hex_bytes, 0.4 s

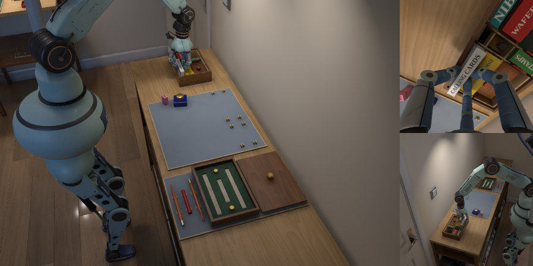R -115 881 1430, -10 99 0, 95 10 28, 16, tips 0 -20 146, 10 9 144, -11 9 144. Base. Camera 952, -2 67 74, 100 3 0

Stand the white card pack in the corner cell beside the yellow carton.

7FB801813800800800FD980080080080D7FF800800800800800800800
